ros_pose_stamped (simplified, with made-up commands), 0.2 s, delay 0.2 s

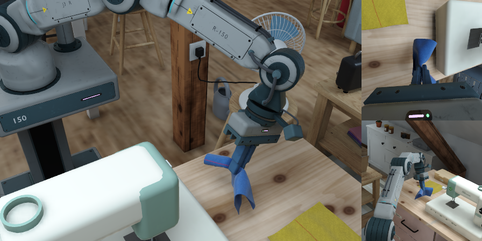R 650 280 857, -1 -35 -94, -2 -94 35, 4. Camera 1074 -101 1428, -67 39 -62, 51 86 -1
pose: {position: {x: 0.6495, y: 0.2801, z: 0.8571}, orientation: {x: 0.984, y: -0.008, z: -0.002, w: 0.180}}
gripper: {position: 0.0036}

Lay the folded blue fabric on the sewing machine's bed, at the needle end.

pose: {position: {x: 0.6849, y: 0.2312, z: 0.8673}, orientation: {x: 0.958, y: -0.008, z: -0.001, w: 0.286}}
gripper: {position: 0.0037}
